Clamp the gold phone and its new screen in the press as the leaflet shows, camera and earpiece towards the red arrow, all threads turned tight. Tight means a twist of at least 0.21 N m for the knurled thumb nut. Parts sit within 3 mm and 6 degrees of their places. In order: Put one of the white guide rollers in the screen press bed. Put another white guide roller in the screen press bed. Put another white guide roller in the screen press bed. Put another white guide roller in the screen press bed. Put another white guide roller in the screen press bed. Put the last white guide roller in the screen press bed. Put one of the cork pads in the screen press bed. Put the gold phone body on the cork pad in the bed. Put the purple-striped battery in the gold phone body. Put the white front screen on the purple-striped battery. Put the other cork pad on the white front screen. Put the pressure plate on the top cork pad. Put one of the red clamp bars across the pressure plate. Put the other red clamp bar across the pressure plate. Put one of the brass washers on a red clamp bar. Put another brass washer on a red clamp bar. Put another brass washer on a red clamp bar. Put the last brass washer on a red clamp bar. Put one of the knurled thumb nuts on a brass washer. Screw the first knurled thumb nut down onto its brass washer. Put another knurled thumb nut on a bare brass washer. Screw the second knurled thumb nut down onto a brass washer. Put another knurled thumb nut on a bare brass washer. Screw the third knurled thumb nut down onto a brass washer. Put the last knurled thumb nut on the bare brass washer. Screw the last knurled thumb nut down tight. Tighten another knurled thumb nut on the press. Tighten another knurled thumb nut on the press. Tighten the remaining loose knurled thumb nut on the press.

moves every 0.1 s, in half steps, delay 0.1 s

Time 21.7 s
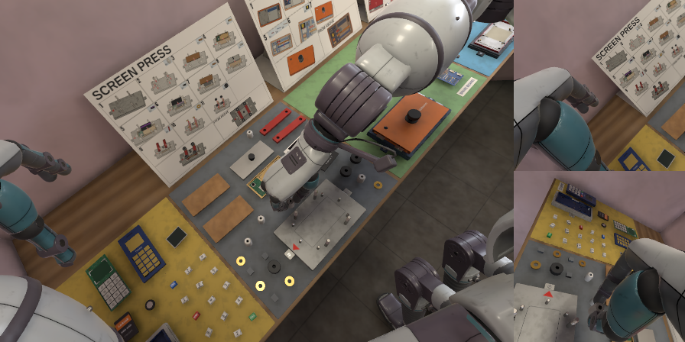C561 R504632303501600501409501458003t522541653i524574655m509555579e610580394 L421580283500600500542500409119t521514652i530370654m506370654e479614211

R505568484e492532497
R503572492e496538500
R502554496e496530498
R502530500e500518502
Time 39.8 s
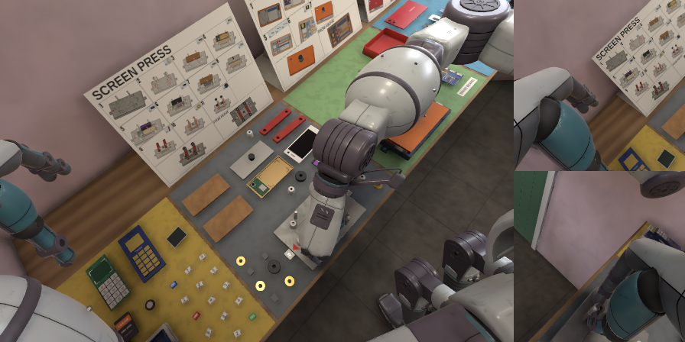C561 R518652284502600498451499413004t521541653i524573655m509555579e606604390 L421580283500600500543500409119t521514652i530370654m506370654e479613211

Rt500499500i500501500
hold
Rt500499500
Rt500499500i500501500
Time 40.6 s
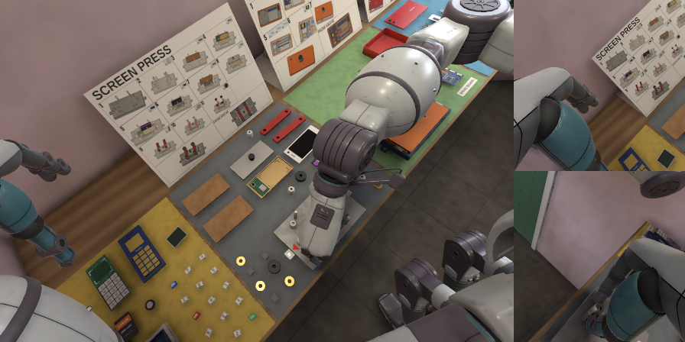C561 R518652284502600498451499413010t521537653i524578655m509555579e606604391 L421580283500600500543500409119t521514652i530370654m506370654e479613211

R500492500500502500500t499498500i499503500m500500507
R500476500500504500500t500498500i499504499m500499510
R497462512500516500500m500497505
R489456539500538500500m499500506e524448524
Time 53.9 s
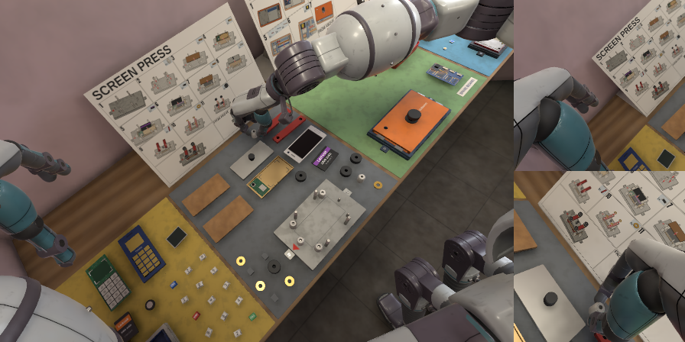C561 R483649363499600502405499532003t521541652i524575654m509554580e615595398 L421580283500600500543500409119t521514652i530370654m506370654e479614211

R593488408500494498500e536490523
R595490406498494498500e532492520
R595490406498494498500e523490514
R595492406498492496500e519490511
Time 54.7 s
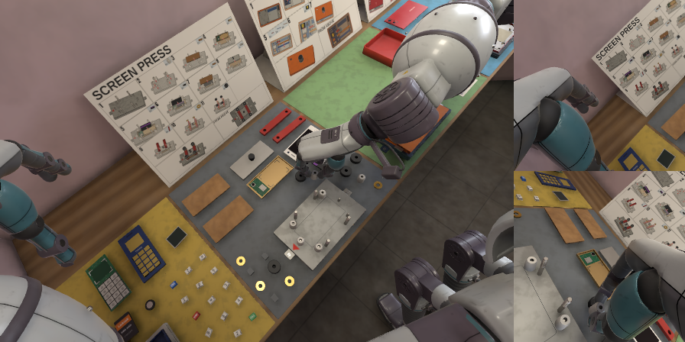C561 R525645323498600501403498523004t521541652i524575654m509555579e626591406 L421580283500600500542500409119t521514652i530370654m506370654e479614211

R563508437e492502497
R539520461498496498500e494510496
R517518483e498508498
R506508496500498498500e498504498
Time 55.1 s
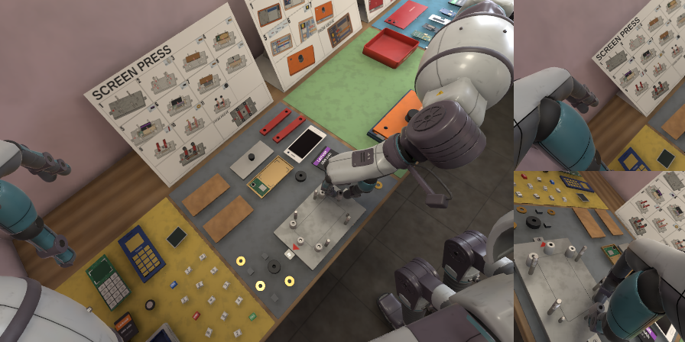C561 R534647313499600501402499520004t521541652i524575654m509555579e625592405 L421580283500600500543500409119t521514652i530370654m506370654e479614211

hold
R500500498
hold
hold
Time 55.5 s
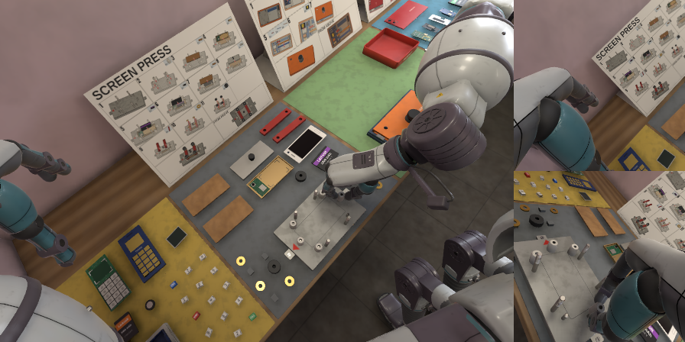C561 R534647313499600501402499520004t521541652i524575654m509555579e625592405 L421580283500600500543500409119t521514652i530370654m506370654e479613211

R500502500500500498500
R500506500502500496500
R500510500
R498512500
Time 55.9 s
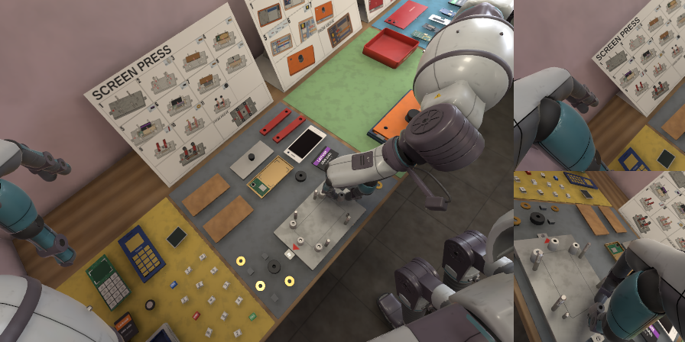C561 R534649313501600502402501520004t521541652i524575654m509555579e624592404 L421580283500600500543500409119t521514652i530370654m506370654e479613211

R498512502
R500512502
R500512500
R500512498
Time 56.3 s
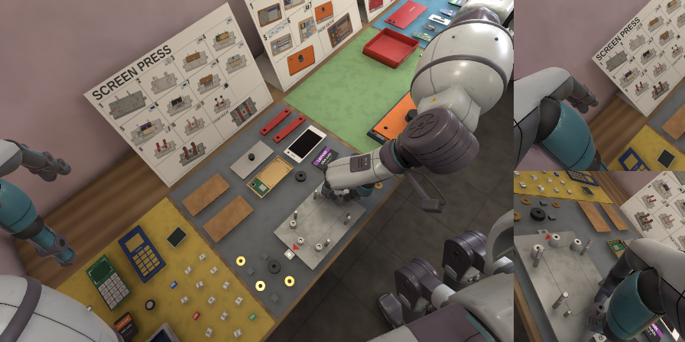C561 R534651313501600502402501520004t521541652i524575654m509555579e624593404 L421580283500600500543500409119t521514652i530370654m506370654e479613211

R500510500
R500506500
hold
hold
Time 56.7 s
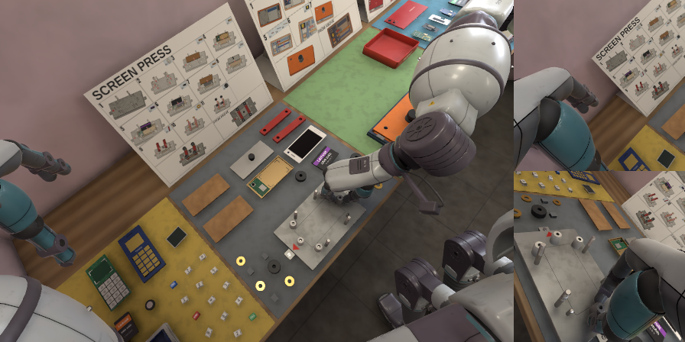C561 R534653313501600502402501520004t521541652i524575654m509555579e624595404 L421580283500600500543500409119t521514652i530370654m506370654e479613211

Rt501506499i501495499m500501500
Rt500502500i500498500m500501500
Rt500499500i500500499m500499500
R500484500502498500500i500500499m500499500
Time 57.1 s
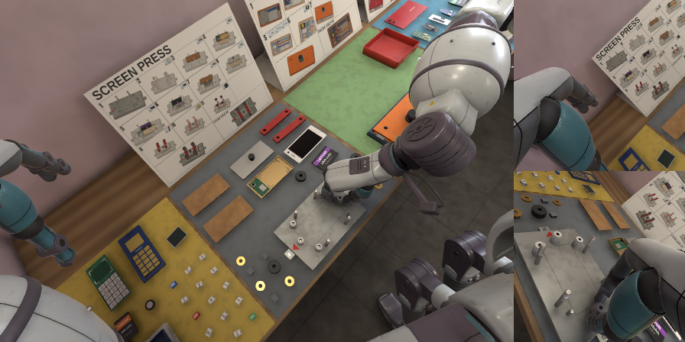C561 R534653313501600502402501520005t521541653i524576654m509556579e624595404 L421580283500600500543500409119t521514652i530370654m506370654e479613211

R504466504500492500500i500501500e510474505
R522460520500476500500t500499499e548474526
R545468541498456500500t500497500i499503500e596486549
R569482561496446500500e635498559
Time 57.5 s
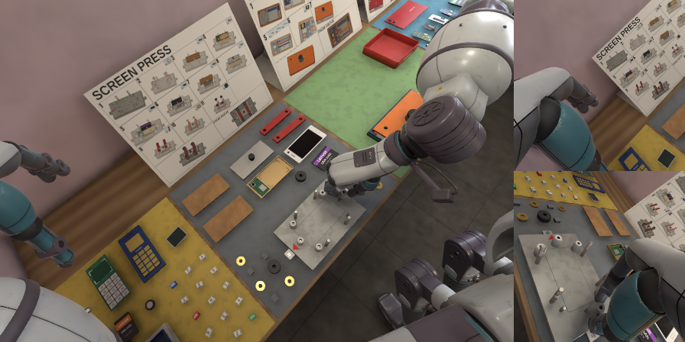C561 R538646317501600503400501503007t521539652i524577654m509555579e633590409 L421580283500600500543501409119t521514652i530370654m506370654e479614211

R578494572496448502500t500496500m500500502e649506554
R561506555496456502500t500497501i499502501m500500507
R532514530496464500500i500503501m500499511
R511512511498476498500t501498500m500500509
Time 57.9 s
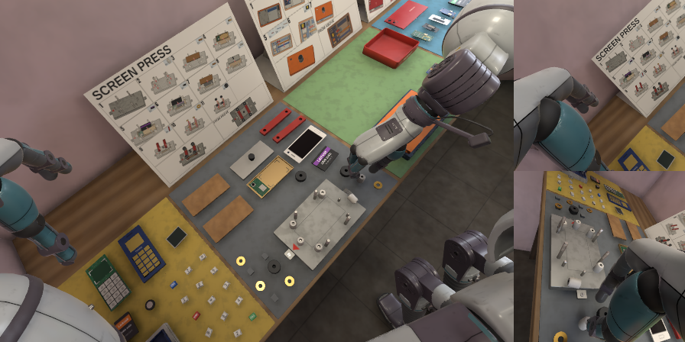C561 R550646328499600501404499473012t521535653i523580655m509554583e655591417 L422580284500600500542501409119t521514652i530370654m506370654e479614211

Rt501499500i500501500m499500506
hold
Rm500500502
Rm500500502
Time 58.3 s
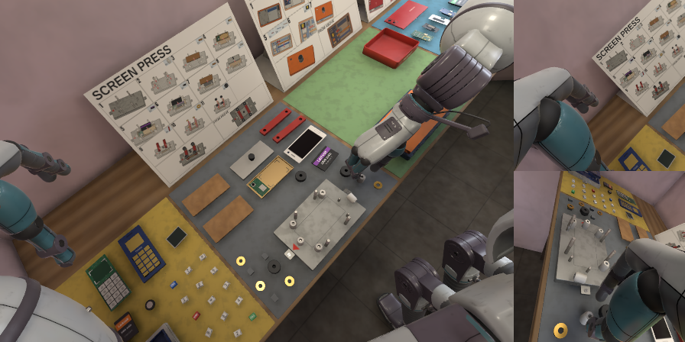C561 R551647328499600501406500466014t521534653i523582655m508554591e658593418 L421580283500600500543500409119t521514652i530370654m506370654e479613211

hold
R500500500502500502500t500502500i500499500
R500498498506498504500t500505499i500495499m500500498
R502496496511498507500t500501500i500499500m500501500
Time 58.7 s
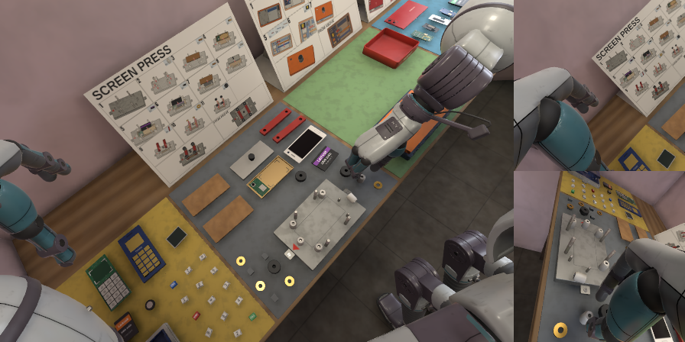C561 R551647329499600502406499466013t522535653i523582655m508554593e658593418 L421580283500600500543500409119t521514652i530370654m506370654e479613211

R501496492519496513500
R503496486523494516500m500500501
R501494482528492518500e473478494
R498496478528492518500e465478491
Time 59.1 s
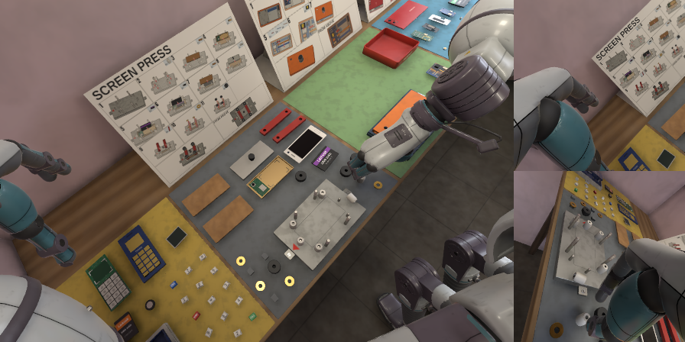C561 R551646327489598515407496462012t521535653i523581655m508554593e656591417 L421580283500600500543500409119t521514652i530370654m506370654e479613211

R496496474529492518500
R495498468530492520500
R495498464528492520500
R493500460528494518500
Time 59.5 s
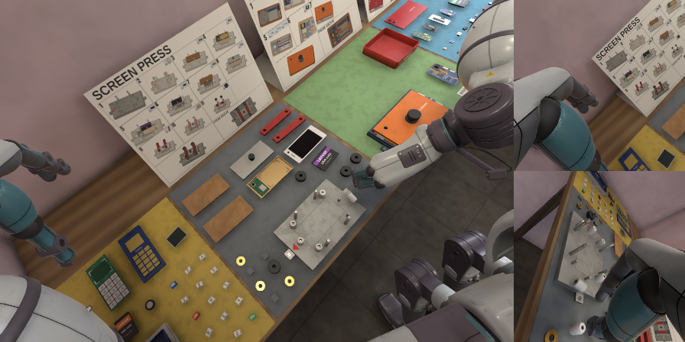C561 R549645322475591534411492456012t521535653i523581655m508554593e647587415 L421580283500600500543500409119t521514652i530370654m506370654e479613211

R491502457529494518500e419488466
R490502453528492518500e421488464
R490502455526492518500e425492462
R493502464521494514500e437496467
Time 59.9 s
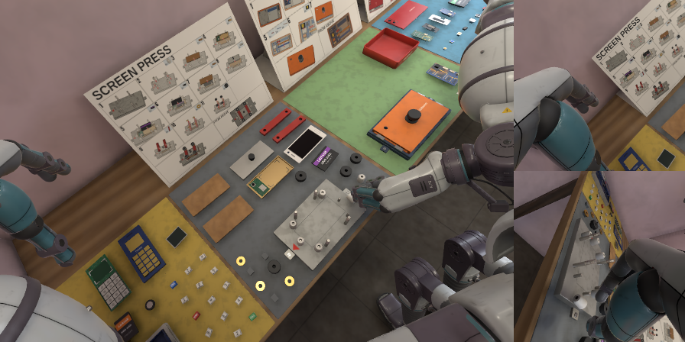C561 R547644314462578549414490449012t521535653i523581655m508554593e632586408 L421580283500600500543500409119t521514652i530370654m506370654e479613211

R496502478513498509500e458496477
R499500492506500504500
R500500498
hold
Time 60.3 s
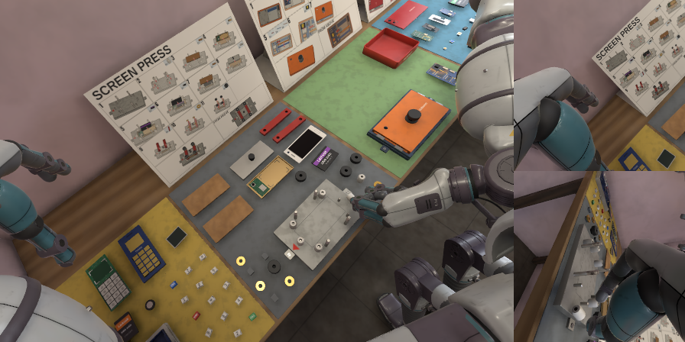C561 R546644310457571555416489447012t521535653i523581655m508554593e623585403 L421580283500600500543500409119t521514652i530370654m506370654e479613211

hold
R496516502502498502500
R492532505
R491538507502498502500
R491532507
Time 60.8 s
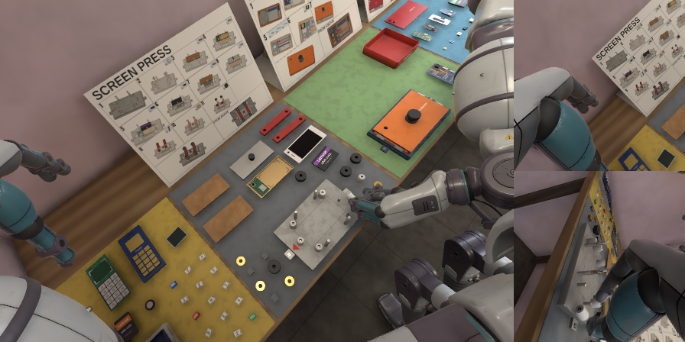C561 R544648311456570555416489446012t521535653i523581655m508554593e623589403 L421580283500600500543500409119t521514652i530370654m506370654e479614211

R493528507500500502500e502514502
R494524506
R498516504
hold
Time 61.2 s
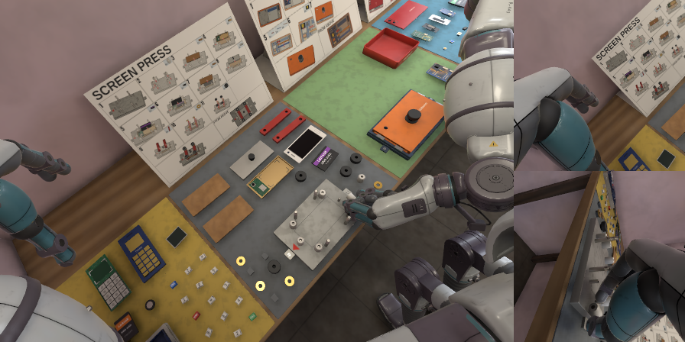C561 R543654312455570556416489446012t521535653i523581655m508554593e623591403 L421580283500600500543500409119t521514652i530370654m506370654e479613211

hold
Rt500502500i500498500
Rt500505500i500495500
Rt500505500
Rt500505500i501494500
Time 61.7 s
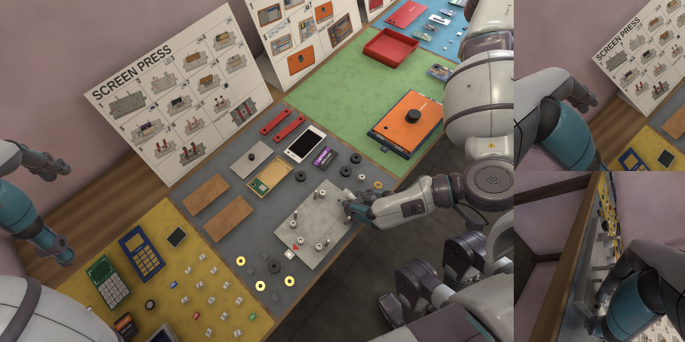C561 R543654312455570555417488446010t522537653i523580655m508554593e623592404 L421580283500600500543500409119t521514652i530370654m506370654e479613211

Rt500504500i501494500
Rt500504500i501493500
Rt500502499i501495498
Rt500505498i501492497m500500497
